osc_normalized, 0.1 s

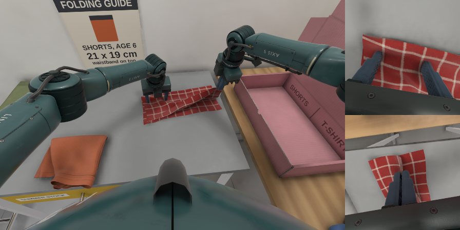R 621 -191 882, 18 3 -98, -96 -20 -18, 2. L 637 69 796, 25 5 -97, 21 -98 0, 69. Base. Head 0 50. Camera 106 0 1313, 64 0 -76, 0 -100 0

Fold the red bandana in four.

[0.032, 0.005, 0.030, 0.006, -0.024, 0.000, 0.95, 0.000, 0.000, 0.000, 0.000, 0.000, 0.000, -0.26, 0.000, 0.000, 0.000, 0.000, 0.000]
